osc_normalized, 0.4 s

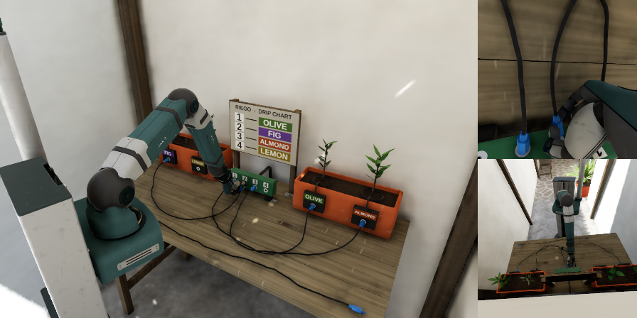R 675 191 51, 92 -14 -38, -24 55 -80, 4, tips 17 33 107, 18 58 109, 7 46 62. Base. Camera -147 -739 847, 58 67 -46, 75 -66 -1

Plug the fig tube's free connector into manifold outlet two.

[0.015, -0.003, 0.001, 0.004, 0.002, 0.004, 1.00, 0.000, 0.000, 0.000, 0.000, 0.000, 0.000, 0.000, 0.000, 0.000, 0.000, 0.000, 0.000]
